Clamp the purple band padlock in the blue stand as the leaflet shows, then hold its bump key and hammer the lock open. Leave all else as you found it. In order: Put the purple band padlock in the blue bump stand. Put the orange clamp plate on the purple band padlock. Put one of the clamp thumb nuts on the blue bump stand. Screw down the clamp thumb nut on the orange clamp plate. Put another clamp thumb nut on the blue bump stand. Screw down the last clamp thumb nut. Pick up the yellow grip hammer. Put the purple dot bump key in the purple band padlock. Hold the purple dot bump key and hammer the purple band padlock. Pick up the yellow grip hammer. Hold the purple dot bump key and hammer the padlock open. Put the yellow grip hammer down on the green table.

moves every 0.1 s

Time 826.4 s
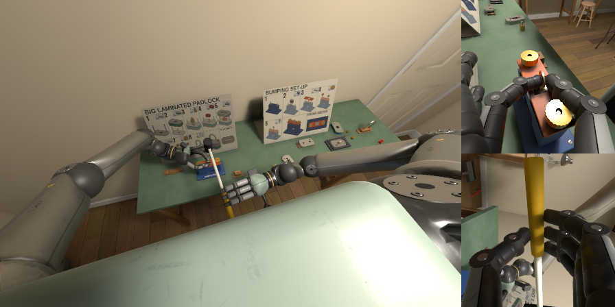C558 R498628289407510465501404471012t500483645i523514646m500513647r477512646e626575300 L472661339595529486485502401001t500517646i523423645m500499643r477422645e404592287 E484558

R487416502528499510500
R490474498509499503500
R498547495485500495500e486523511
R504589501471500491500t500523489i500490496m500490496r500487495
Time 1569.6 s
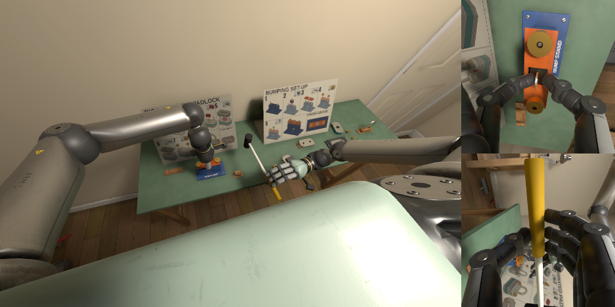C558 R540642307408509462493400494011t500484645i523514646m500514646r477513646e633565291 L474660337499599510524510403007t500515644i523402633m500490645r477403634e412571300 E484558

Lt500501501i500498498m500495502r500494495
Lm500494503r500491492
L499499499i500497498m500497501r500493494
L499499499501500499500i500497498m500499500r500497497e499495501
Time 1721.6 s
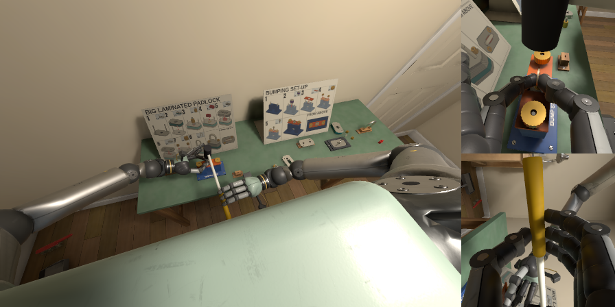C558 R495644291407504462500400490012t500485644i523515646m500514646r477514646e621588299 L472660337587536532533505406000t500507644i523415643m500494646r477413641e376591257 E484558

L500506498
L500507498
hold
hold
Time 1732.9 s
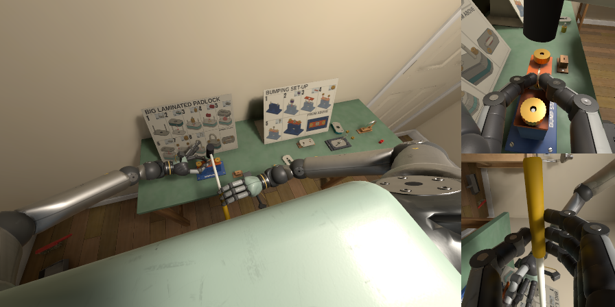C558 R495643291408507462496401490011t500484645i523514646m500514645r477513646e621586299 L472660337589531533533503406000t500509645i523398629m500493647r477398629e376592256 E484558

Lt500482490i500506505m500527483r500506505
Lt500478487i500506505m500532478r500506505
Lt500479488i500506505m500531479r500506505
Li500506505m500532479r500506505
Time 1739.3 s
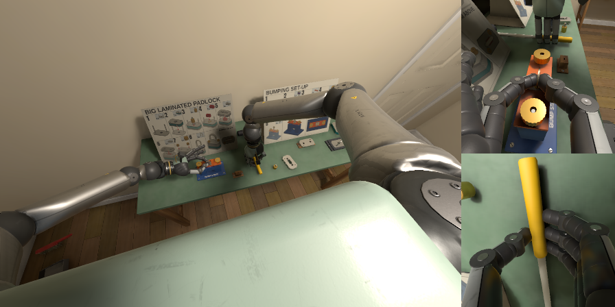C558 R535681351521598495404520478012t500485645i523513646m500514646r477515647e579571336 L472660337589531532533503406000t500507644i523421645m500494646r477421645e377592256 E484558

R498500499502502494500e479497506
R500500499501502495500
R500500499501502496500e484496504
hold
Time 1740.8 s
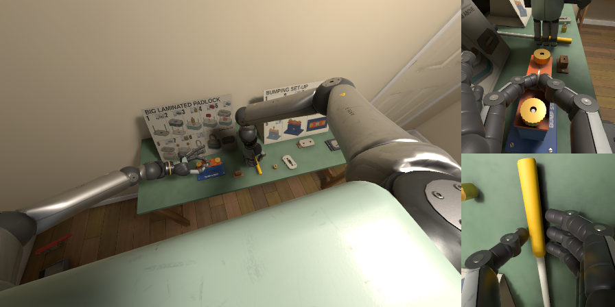C558 R535681352528596497405526481023t500479644i523519646m500520646r477517645e571569338 L472661337589531533533503406000t500507644i523421645m500494646r477421645e377592256 E484558

Rt500495501r500513502
Rt500499500r500512502
Ri500502500m500503501r500511503 Lt500479488i500501500m500531480r500501500
Rm500503501r500511503
Ri500501500r500512503
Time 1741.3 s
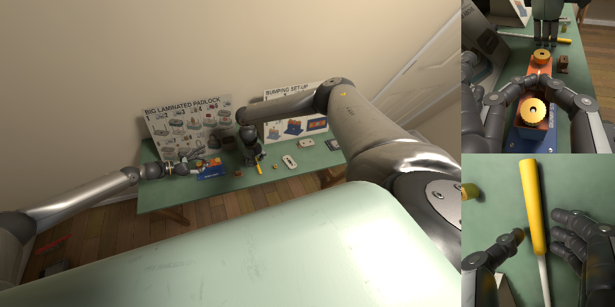C558 R535681352528596497405526481030t500474645i523524647m500523647r477522645e572569338 L472661337589531533533503406000t500507644i523422645m500494646r477422645e377592256 E484558

R499498499m500503500
R499493498r500512503e498493502
R500492498m500501500e496491503
R500494499m500499500r500502501e496495502
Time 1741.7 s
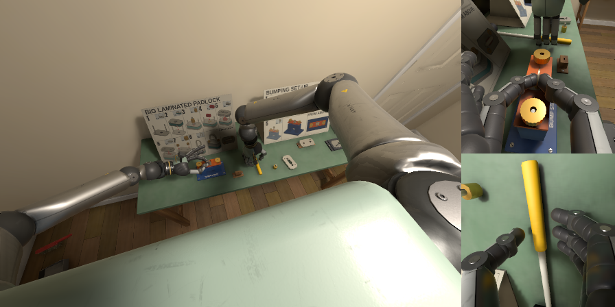C558 R535678351528596497405526481033t500474645i523524647m500525647r477533648e572566339 L472660336589531532533503406000t500507644i523422645m500494646r477422645e377592256 E484558

Rr500494499e499500500
Rr500492499
Rr500493499
R501500499500500501500t500502500i500498500m500497500r500496499
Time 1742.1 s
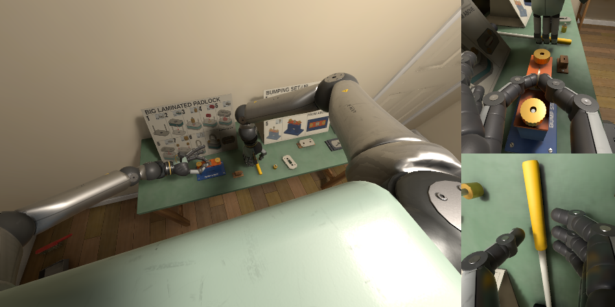C558 R535678352527596496405526481032t500474645i523524647m500524647r477525647e572566338 L472661336589531533533503406000t500507644i523422645m500494646r477422645e377592256 E484558

R501500498501499503500t500501500i500499500m500499500
R502500498502498506500t500504499i500497499m500498499r500497499
R502500499502498508500t500501500i500499500m500499500r500498500
R503500499502498509500t500502500i500499500r500499500
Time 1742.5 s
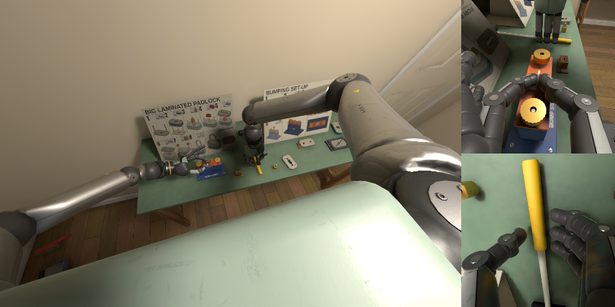C558 R535679351518598499404518479027t500477644i523522646m500522646r477523646e578565337 L472661336589531533533503406000t500507644i523422645m500494646r477422645e377592256 E484558

R503500498503498510500t500505499i500497500m500497500r500498500
R502501498503498510500t500500501i500499500m500500501r500499500
R502501499502498509500m500500501
R502500499502498507500t500498501i500501500m500501500
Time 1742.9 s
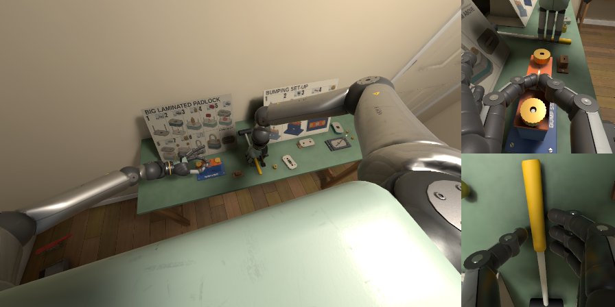C558 R536680351505600503403505476026t500478645i523521646m500522647r477522646e590565333 L472661337589531533533503406000t500507644i523422645m500494646r477422645e376592256 E484558

R502500499502498506500
R501503499501499505500
R500507499
R500507499
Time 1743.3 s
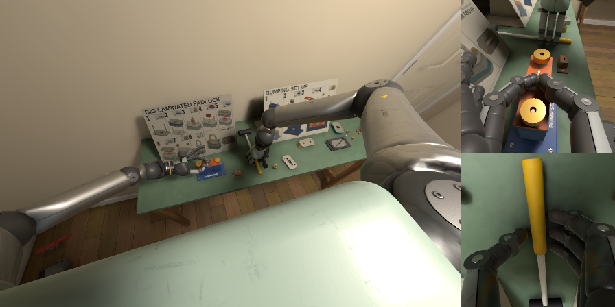C558 R536682351499600504403500475026t500477645i523521646m500522647r477522646e594566331 L472661337589531533533503406000t500507644i523422645m500494646r477422645e376592256 E484558

R500503499
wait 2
Rt500504500i500498501m500497500r500497500
Rt500505500i500496500m500495500r500496500
Rt500506500r500495500
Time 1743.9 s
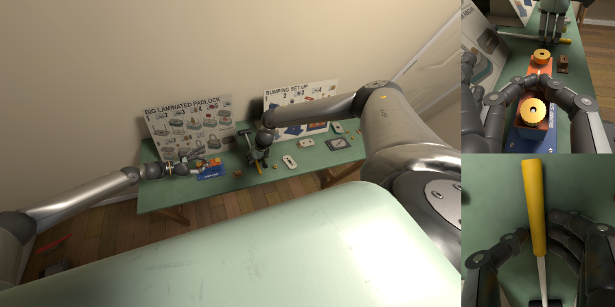C558 R536682351499600504403500475022t500480645i523520647m500519647r477520646e594566331 L472661337589531533533503406000t500507644i523422645m500494646r477422645e377592256 E484558

R501500499501499500500t500506500i500495500m500495500r500495500
Rt500505500i500496500m500495500r500495500
Rt500503500i500496500m500495500r500495500
Rt500500499i500495500m500500499r500501500
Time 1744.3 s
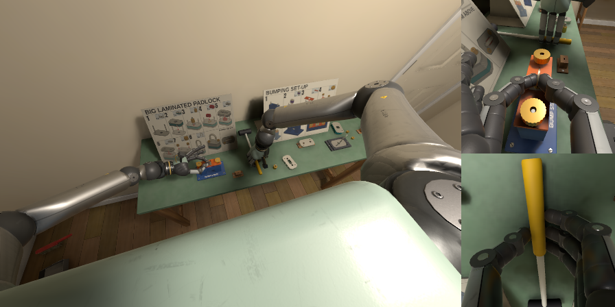C558 R536682351499600505403500474015t500482646i523516647m500516647r477516647e595566331 L472661337589531533533503406000t500507644i523422645m500494646r477422645e377592256 E484558

Rt500503499i500499500m500498499r500499499
Rt500511496i500497499m500494498r500495498
Rt500520492i500493497m500490497r500490497
Rt500525488i500489496m500487496r500487496
Rt500523488m500487495r500487495
Ri500488496m500486495
hold
Rt500522489
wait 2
R500498500499500503500
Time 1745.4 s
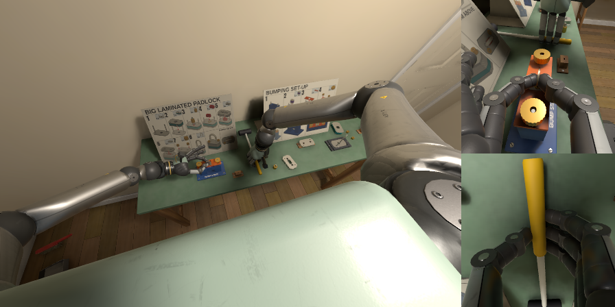C558 R536682351499600505403500474012t500485645i523515646m500515647r477515647e595566331 L472661337589531533533503406000t500507644i523422645m500494646r477422645e377592256 E484558

R500496500498500507500
R501495501498500510500
R503496500498500513500
R505497500498500516500
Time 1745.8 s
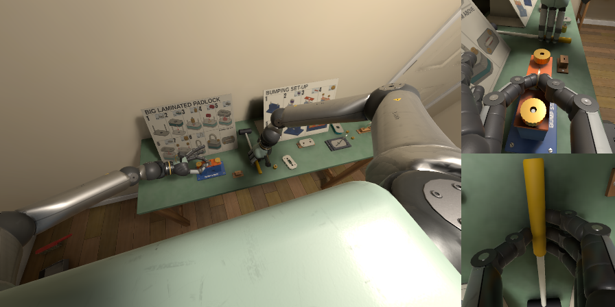C558 R536681352485599501404486475012t500485645i523515646m500515647r477515647e603566326 L472661337589531533533503406000t500507644i523422645m500494646r477422645e377592256 E484558

R505497500497499518500e526498482
R506496501497499519500e522499483
R506496502496499520500
R506496501495499520500
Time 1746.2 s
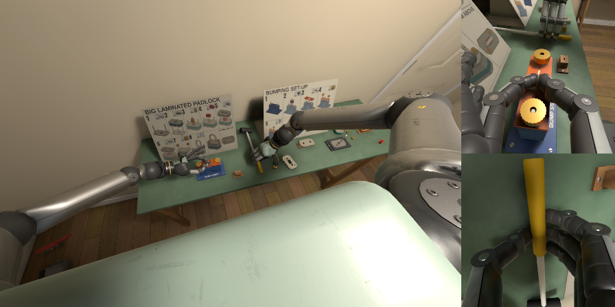C558 R538680352459591495412459475012t500485645i523516646m500515647r477515646e613566318 L472661337589531533533503406000t500507644i523422645m500494646r477422645e376592256 E484558

R507496501495499520500
R507495501495500519500
R507494500495500518500
R507493500494500518500
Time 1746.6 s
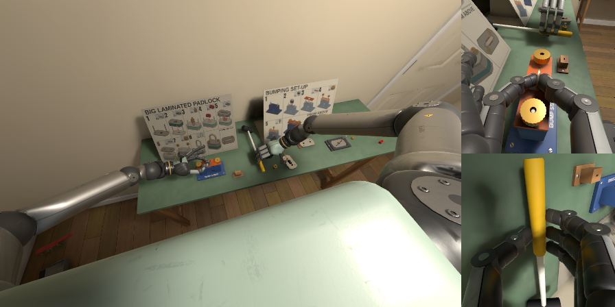C558 R540678353435575488428434479012t500485645i523516646m500515647r477515646e617568314 L472661337589531533533503406000t500507644i523422645m500494646r477422645e376592256 E484558

R507493500492500519500
R506493501492500519500
R506492501492500517500
R506491501491500517500
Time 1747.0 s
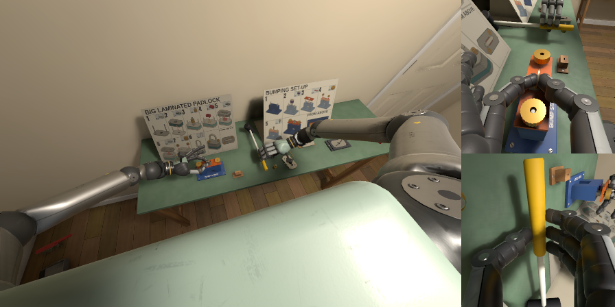C558 R543675354417553481449415489012t500485645i523516646m500515647r477515646e615574313 L472661337589531533533503406000t500507644i523422645m500494646r477422645e376592256 E484558

R504489501490501517500
R504489501489502517500
R505488501489502517500
R505486500490502517500
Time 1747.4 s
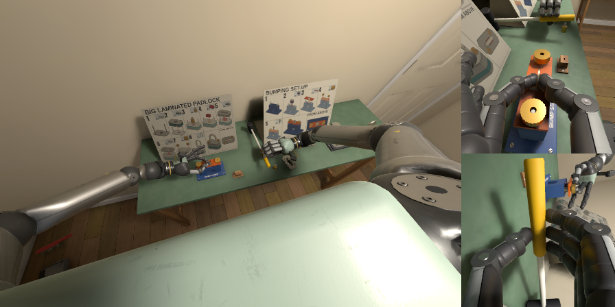C558 R545670355407526476472404505012t500485645i523516646m500515647r477515646e611584312 L472661337589531533533503406000t500507644i523422645m500494646r477422645e376592256 E484558

R505483498492502517500
R505478488495501515500
R505474477498500513500i500487495
R504474466502499509500
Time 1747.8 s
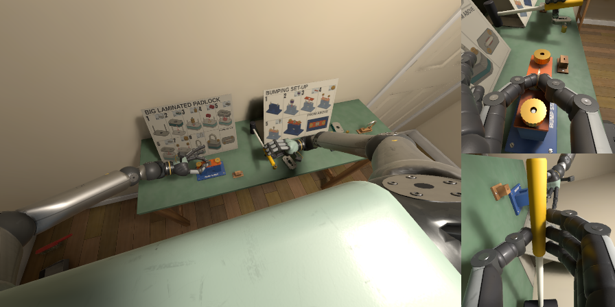C558 R548661350403503476494401514012t500485645i523516647m500515647r477514646e613589307 L472661336589531532533503406000t500507644i523422645m500494646r477422645e376592256 E484558

R503477459505498505500
R502480460506497503500
R502481463506497502500
R501484467505497501500
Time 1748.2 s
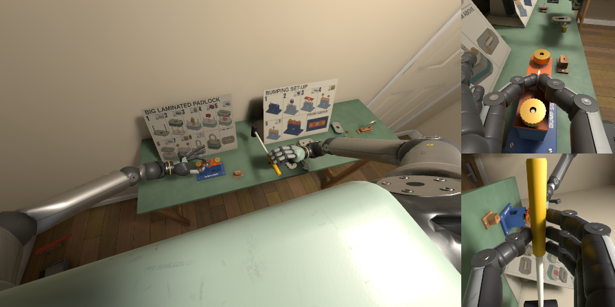C558 R549652334404500473499400507012t500485645i523516647m500515647r477514646e624580298 L472661337589531533533503406000t500507644i523422645m500494646r477422645e376592256 E484558

R501485470504498501500
R501488474504498501500
R502489478504498501500
R501490483
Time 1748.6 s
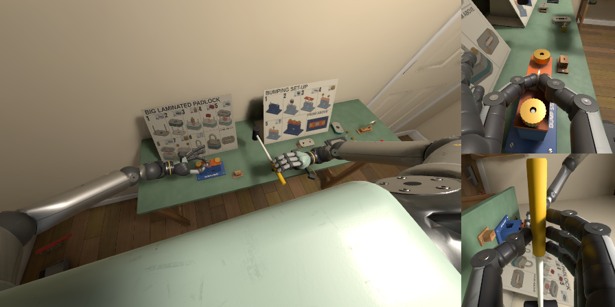C558 R550647323405500470500400501012t500485645i523516647m500515647r477514646e630573293 L472661337589531533533503406000t500507644i523422645m500494646r477422645e376592256 E484558

R500493486502499501500
R499496491
Rt500521490i500486494
hold
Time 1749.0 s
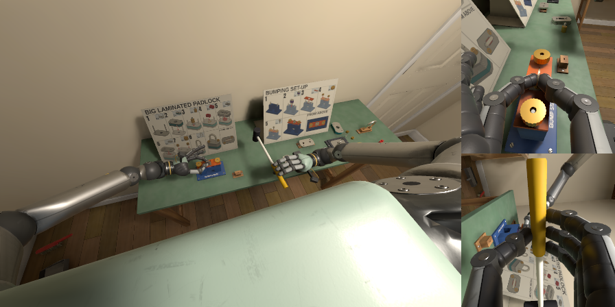C558 R550645320405500469500400500012t500485645i523516647m500515647r477514646e631571292 L472661337589531533533503406000t500507644i523422645m500494646r477422645e376592256 E484558

hold
hold
hold
R499498498
hold
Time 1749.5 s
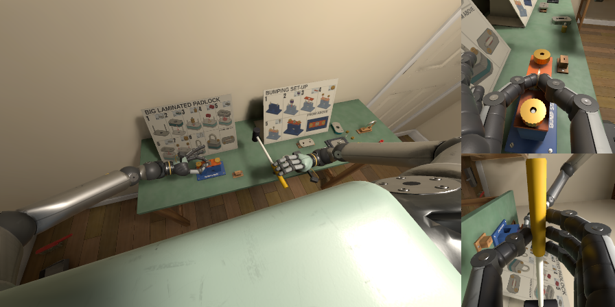C558 R550645319405500469500400500012t500485645i523516646m500515647r477514646e631571292 L472661337589531532533503406000t500507644i523422645m500494646r477422645e376592256 E484558

hold
hold
R491499493502500500500
R482498488
R474497483502499501500
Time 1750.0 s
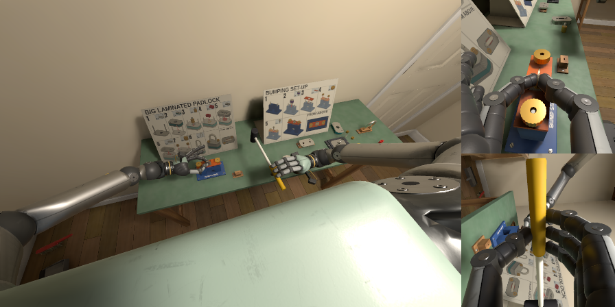C558 R546645317405500469500400499012t500485645i523516646m500515647r477514646e632571291 L472661337589531532533503406000t500507644i523422645m500494646r477422645e376592256 E484558

R468497480503499501500
R462498476503499502500e497505503
R460497474503500502500
R457496473503500503500
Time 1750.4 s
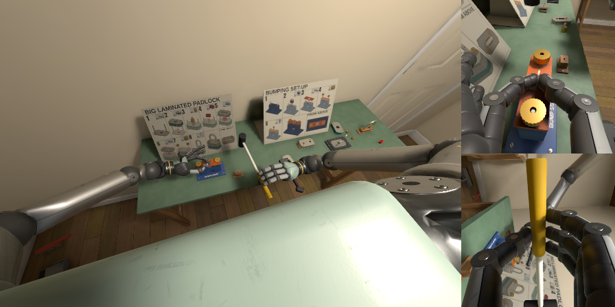C558 R531644308405499468503400496012t500485645i523516646m500515647r477514646e631573292 L472661337589531532533503406000t500507644i523422645m500494646r477422645e376592256 E484558

R457496472503500503500 L499498499
R459496472503500503500
R462496474503500503500
R464498478
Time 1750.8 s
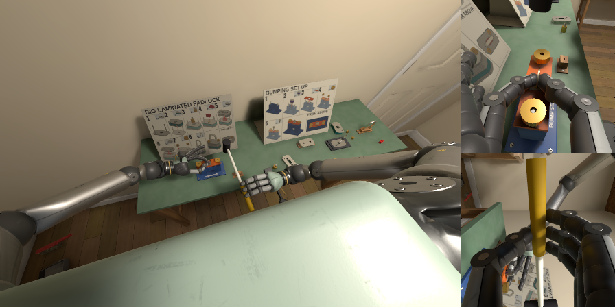C558 R513642296405495468508401492012t500485645i523516646m500515647r477514646e628580293 L472661337589531532533503406000t500507644i523422645m500494646r477422645e376592256 E484558

R467500483501500501500
R471502489
R475503492
R479503494501500500500
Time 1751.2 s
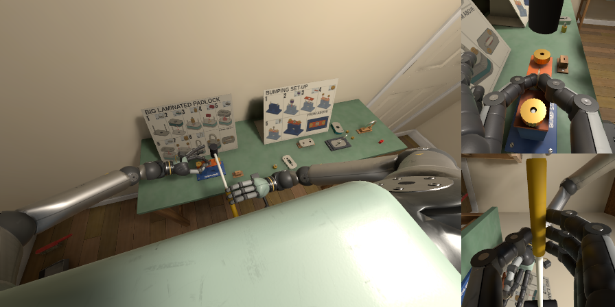C558 R500643291406495468509401492012t500485645i523516646m500515647r477514646e623588295 L472661337589531532533503406000t500507644i523422645m500494646r477422645e376592256 E484558

R485503495
R492501497
hold
R500499499
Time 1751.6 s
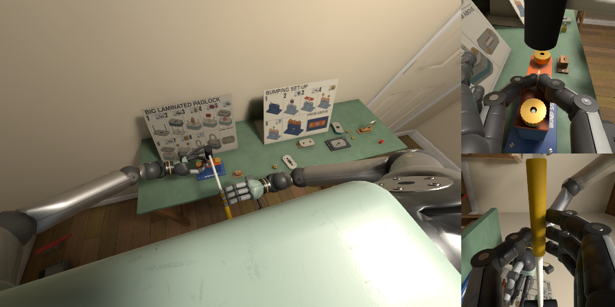C558 R496644290406495468508401492012t500485645i523516646m500515647r477514646e621591296 L472661337589531532533503406000t500507644i523422645m500494646r477422645e376592256 E484558

hold
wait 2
R497500497499500507500e492509502
R495500495498500512500
R496500496499500509500
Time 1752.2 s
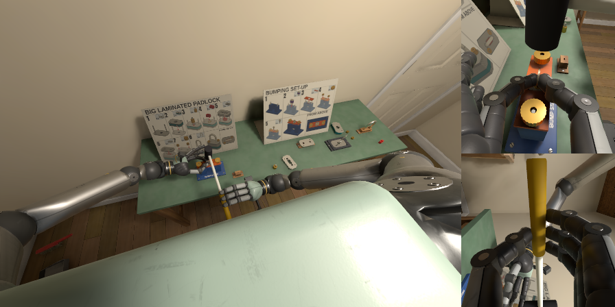C558 R495645290406486468517402494012t500485645i523516646m500515647r477514646e618594296 L472661337589531532533503406000t500507644i523422645m500494646r477422645e376592256 E484558

R498499498
hold
hold
L499498500501507500500
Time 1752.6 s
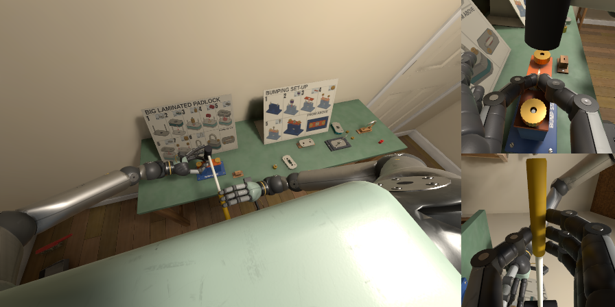C558 R495644289407483468520402494012t500485645i523516646m500515647r477514646e617596296 L472661337589531532533503406000t500507644i523422645m500494646r477422645e377592256 E484558

L499498501501512500500
L499497501500509500500
hold
L499498499
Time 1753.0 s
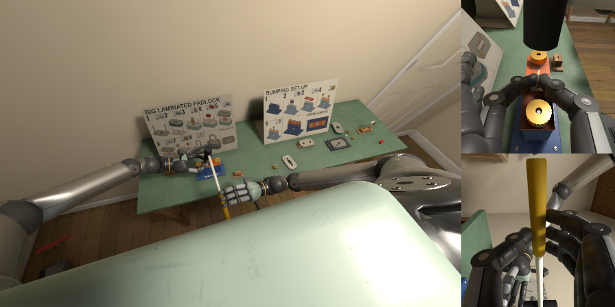C558 R495644289407483468520402494012t500485645i523516646m500515647r477514646e617595295 L472661337592531522522503402000t500507644i523422645m500494646r477422645e378591261 E484558

hold
R500496498502500501500
R501478496507500504500
R500459493512500506500
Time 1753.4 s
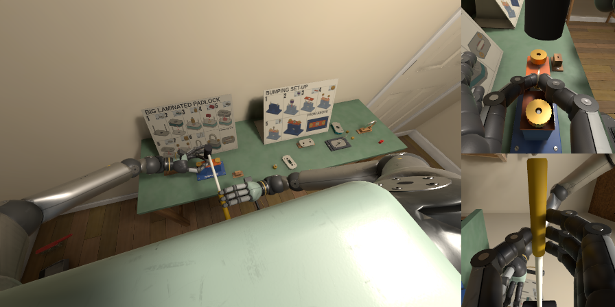C558 R495640289407482467522403490012t500485645i523516646m500515647r477513646e619594296 L472661337592531522522503402000t500507644i523422645m500494646r477422645e379591262 E484558

R491451492515501506500i500485493r500490496
R483454493515502506500
R487478496508501503500
R498511499497499499500
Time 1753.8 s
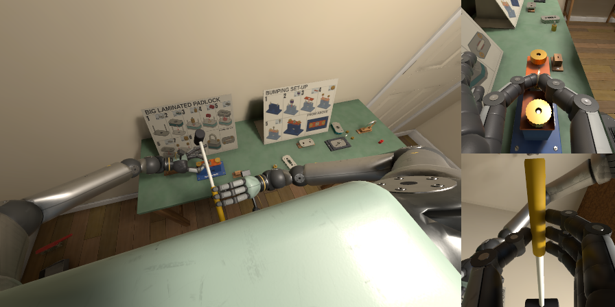C558 R490624287408482466528408473012t500485645i523515646m500515647r477514646e621588297 L472661337592531522522503403000t500507644i523422645m500494646r477422645e379591262 E484558

R509550504484497495500 L499500499
R516580509474496492500 L499502499
R518593512470496490500 L499503499
R514549507484498494500 L499504499
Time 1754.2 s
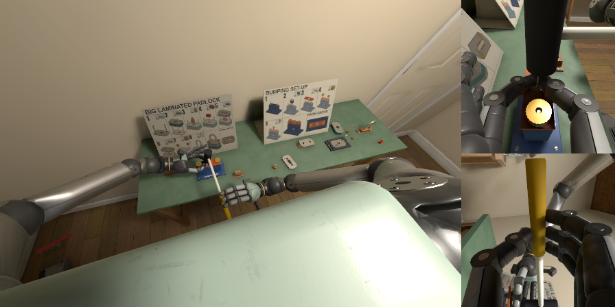C558 R496654291408480467519402506012t500485645i523514645m500515647r477516647e612602295 L472661338593531522522504403000t500507644i523422645m500494646r477422645e379591262 E484558

R509475499509501502500i500489496r500485495e516479505
R505422493525504507500i500493498r500481493e536450508
R501431493522504507500i500488496r500489496
R493490497503500502500
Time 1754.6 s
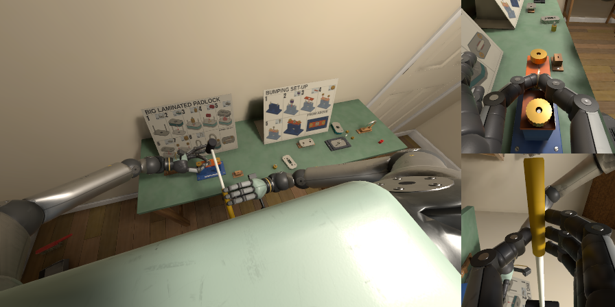C558 R498634289407482467524404484011t500485645i523515646m500514647r477514646e622588296 L472661338593531522522504402000t500507644i523422645m500494646r477422645e379591262 E484558

R488535502489498497500
R490529503
R496509501498500499500
R500500499500500500500
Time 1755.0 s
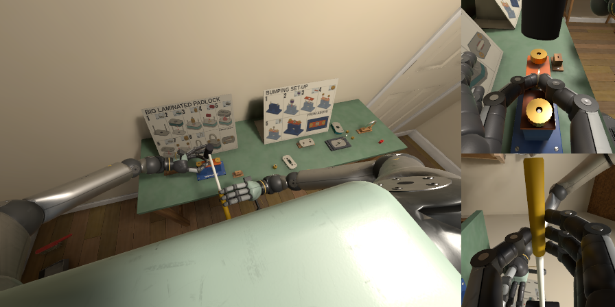C558 R495644290408481467522403494012t500485645i523515646m500514647r477514646e617596296 L472661337593530522522504402000t500507644i523422645m500494646r477422645e379591262 E484558

hold
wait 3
R500499500
hold
hold
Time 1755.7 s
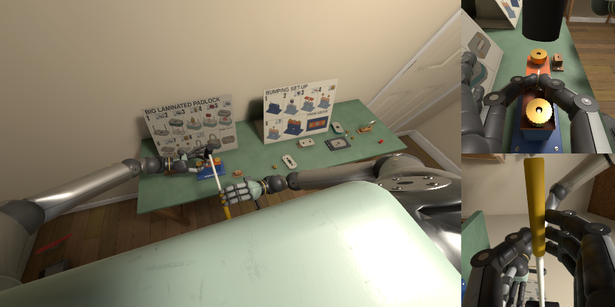C558 R495644290408481467522403495012t500485645i523515646m500514647r477514646e616596296 L472661338593531522522504402000t500507644i523422645m500494646r477422645e379591262 E484558

L499502500499507501500
L499501501499513501500
L500500501500510500500
L500500500500503500500
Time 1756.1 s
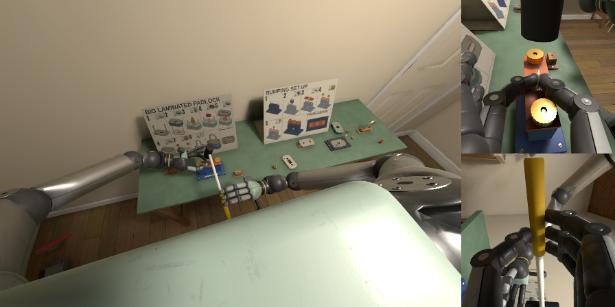C558 R495644290408481467522403495012t500485645i523515646m500514647r477514646e616596296 L472661338595531510510503401000t500508644i523422645m500495646r477422645e382589268 E484558

hold
Lt500478487m500530481
L500501499500498500500
L500501497500487500500
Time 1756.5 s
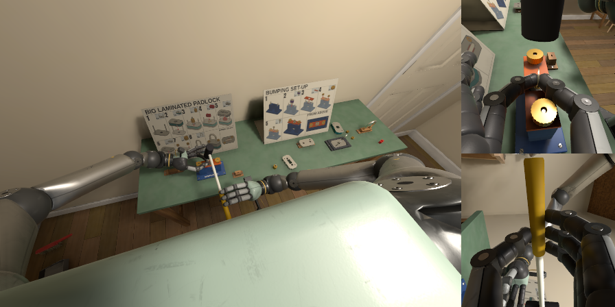C558 R495644290408481467522403495012t500485645i523515646m500514647r477514646e617596296 L472661338595531511511503401000t500508644i523422645m500494646r477422645e382589268 E484558

L500500495500477501500e482512459
L499498495500481501500e487508469
R500499499 L499497497e495502489
L500497499
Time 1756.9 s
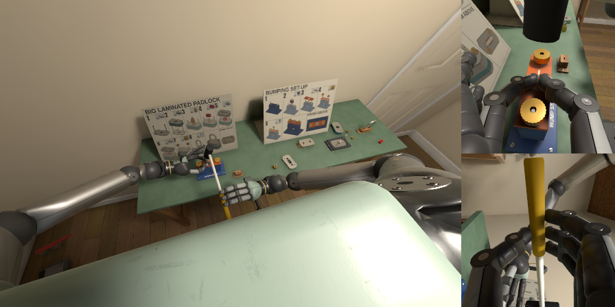C558 R495644290408481467522403495012t500485645i523515646m500514647r477514646e617596296 L472660337589532533533504406000t500507644i523422645m500494646r477422645e377592257 E484558

L500497499500501499500
L499498500500509499500
L499498501500515500500
L499498501500511500500
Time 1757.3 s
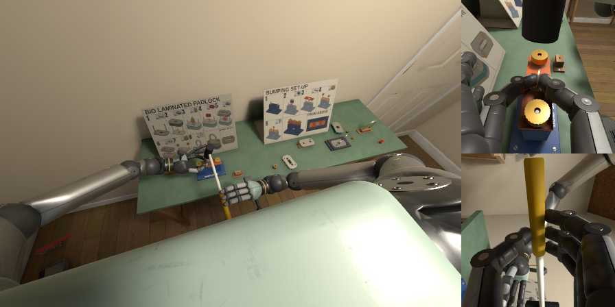C558 R495644290408481467522403495012t500485645i523515646m500514647r477514646e617596296 L472660337592531522522503403000t500507644i523422645m500494646r477422645e379591262 E484558

hold
hold
hold
R500477494508501496500
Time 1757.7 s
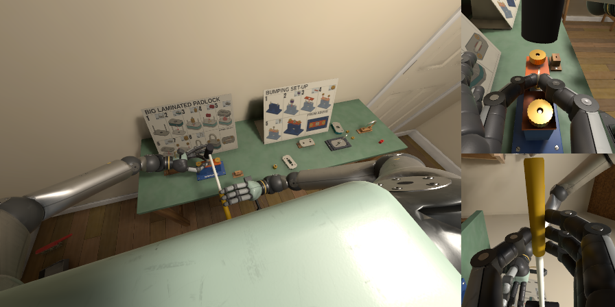C558 R495644290408481467522403495012t500485645i523515646m500514647r477514646e617596296 L472660337593531519519503402000t500507644i523422645m500494646r477422645e379590263 E484558

R499455490515502493500
R490447489518503497500
R480452491516502503500
R485479495507500503500
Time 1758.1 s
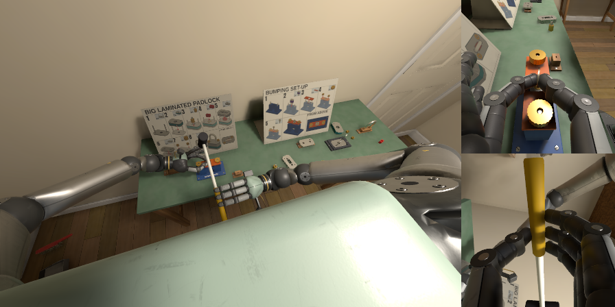C558 R491625287406492468517406472011t500485645i523515646m500514647r477514646e624584297 L471660337593531519519503402000t500507644i523422645m500494646r477422645e379590263 E484558

R497510499497499499500
R509550506484498495500e487518503 L499500499
R517579510475497492500 L500502499
R520593512471496490500 L500504499
